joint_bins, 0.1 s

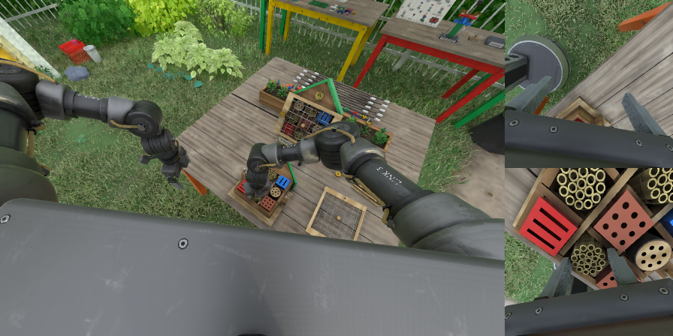R joints 66 -8 -118 77 -61 -18 -28, 387 23 91, 0 0 -100, 41 -91 0, 56. L joints 89 48 -123 121 -60 -17 72, 390 325 231, 0 -1 -100, 100 7 0, 110. Torso joints 910. Base. Camera 115 8 847, 48 6 -88, 12 -99 0

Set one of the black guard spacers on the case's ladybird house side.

132 134 127 135 131 124 130 131 128 128 128 128 128 128 128 255 128 128 128 128
